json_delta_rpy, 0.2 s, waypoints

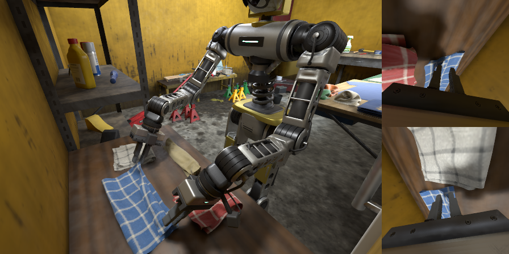R 579 -40 862, 51 8 -86, -86 0 -51, 17. L 582 243 866, 63 -27 -73, 78 13 62, 19. Base. Camera 685 517 1269, -46 -76 -46, -85 52 -2

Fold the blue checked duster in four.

{"right": {"position": {"x": -10.0, "y": -1.0, "z": 16.0}, "rotation": {"roll": 0.0, "pitch": 0.1, "yaw": 0.0}}, "left": {"position": {"x": -17.6, "y": -0.3, "z": 12.5}, "rotation": {"roll": 3.0, "pitch": 2.5, "yaw": -0.9}}, "base": {"forward": 0.1, "left": 0.0, "turn_left": 0.0}}
